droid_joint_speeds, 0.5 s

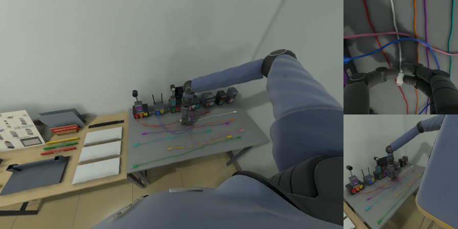R joints 87 41 -118 103 -59 -10 -16, 703 -249 805, 3 2 -100, -97 24 -2, 6, tips 0 -16 158, 15 9 160, -15 16 160. Torso joints 813. Base. Head -12 50. Camera 133 -23 1624, 62 -13 -77, -21 -98 0

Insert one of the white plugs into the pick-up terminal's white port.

[0.03, 0.17, 0.17, -0.01, -0.16, 0.14, 0.99, 1.00, 0.000, 0.000, 0.000, 0.000, 0.000, 0.000, 0.000, 0.000, 0.000, 0.005, 0.000, 0.000, 0.000, 0.00, 0.00]
